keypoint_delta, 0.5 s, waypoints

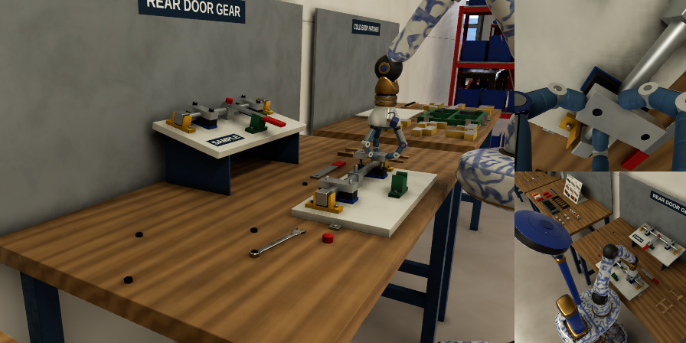R 355 299 1241, -2 100 -2, -88 0 48, 37, tips 0 -23 132, 23 14 132, -24 14 133. Base. Camera 376, 0 26 96, 100 0 0

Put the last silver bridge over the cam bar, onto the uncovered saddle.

R500515500487501507512501493t500504499i485497493m517495489 B500500500
